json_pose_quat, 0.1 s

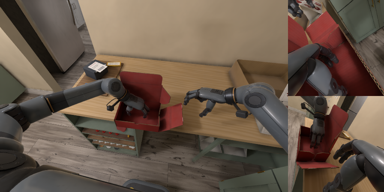R 480 -141 953, -6 29 -96, 51 83 22, 67, tips 17 3 125, 27 86 124, 6 87 125, -13 40 67. L 462 124 834, 0 1 -100, -14 99 1, 62, tips 17 -8 124, 27 -86 125, 6 -87 125, -13 -40 67. Base. Head 12 50. Camera 125 16 1409, 63 13 -77, 21 -98 0
{"right": {"position": [0.480, -0.141, 0.953], "rotation": [0.068, -0.259, -0.954, -0.132], "gripper": 0.067, "thumb": [0.017, 0.003, 0.125], "index": [0.027, 0.086, 0.124], "middle": [0.006, 0.087, 0.125], "ring": [-0.013, 0.040, 0.067]}, "left": {"position": [0.462, 0.124, 0.834], "rotation": [0.003, -0.072, 0.997, 0.004], "gripper": 0.062, "thumb": [0.017, -0.008, 0.124], "index": [0.027, -0.086, 0.125], "middle": [0.006, -0.087, 0.125], "ring": [-0.013, -0.040, 0.067]}, "base": [0.000, 0.000, 0.000], "head": [0.207, 0.873]}

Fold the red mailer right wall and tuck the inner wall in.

{"right": {"position": [0.498, -0.124, 0.967], "rotation": [0.092, -0.356, -0.923, -0.115], "gripper": 0.051, "thumb": [0.016, 0.010, 0.124], "index": [0.026, 0.073, 0.124], "middle": [0.006, 0.075, 0.125]}, "left": {"position": [0.462, 0.148, 0.827], "rotation": [0.001, -0.072, 0.997, 0.005], "gripper": 0.063, "thumb": [0.017, -0.007, 0.124], "ring": [-0.013, -0.040, 0.066]}}
